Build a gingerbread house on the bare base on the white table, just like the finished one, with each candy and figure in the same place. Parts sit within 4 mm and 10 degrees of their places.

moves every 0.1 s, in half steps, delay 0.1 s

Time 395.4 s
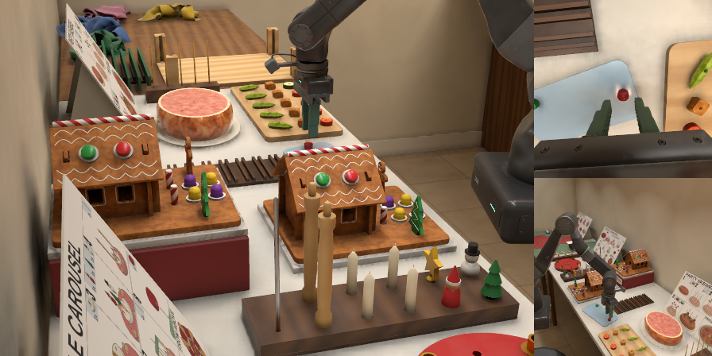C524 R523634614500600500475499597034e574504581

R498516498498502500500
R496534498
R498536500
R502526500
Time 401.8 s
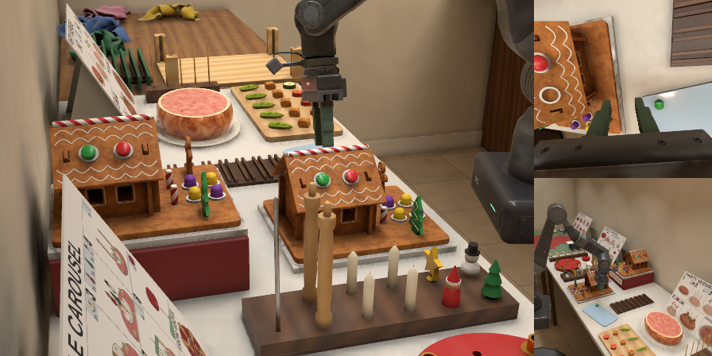C524 R528622562505597477477523595034e585495561

R532556564533500510500
R520546537522500505500
R509528517
hold
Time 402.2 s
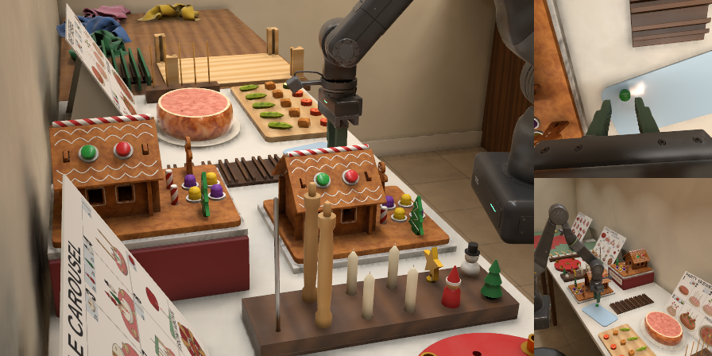C524 R534633574500600499477501597034e582497560

hold
hold
R502518502502498500500
R500536502
R500536500
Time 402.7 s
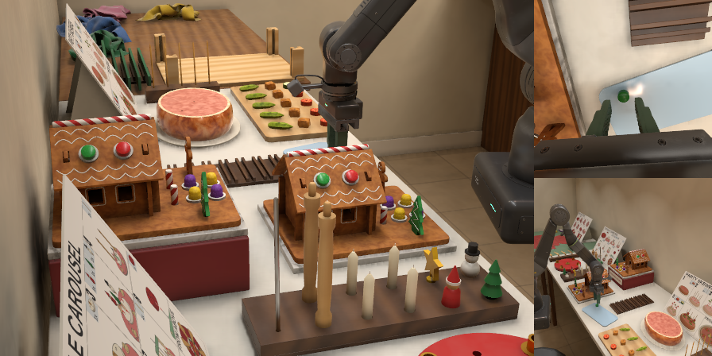C524 R534636574500600500476500597034e578499560

R500526500
R502512500
R502502500
hold
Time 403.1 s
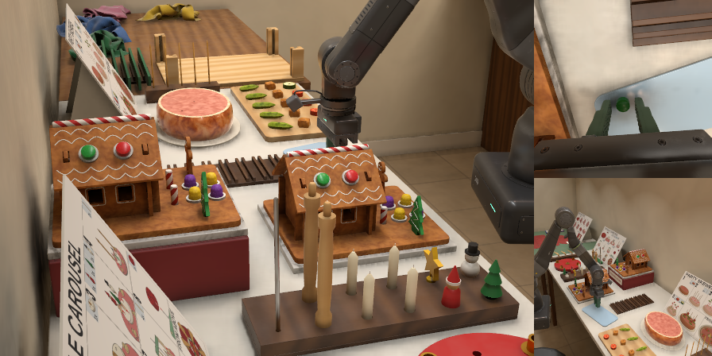C524 R534641574500600500476500597034e575501559

hold
R502498500500500500482
hold
hold
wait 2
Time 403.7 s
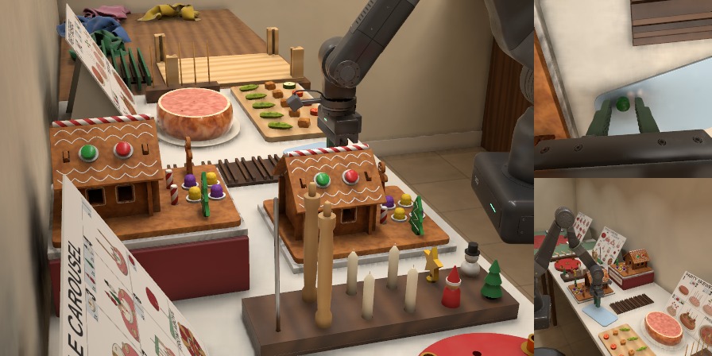C524 R534641574500600500476500597020e575501559

hold
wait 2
R498476494496500500500
R497450482490500497500
R495432456476500494500
